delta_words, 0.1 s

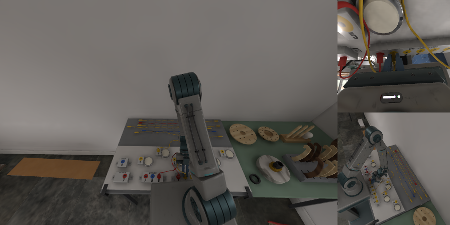R 98 723 227, -1 75 -66, 100 0 -1, 10. Base. Camera 783, 0 69 72, 100 0 0

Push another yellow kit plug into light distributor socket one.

R left 1 up 2 tipnear 1 open 10 B500500500
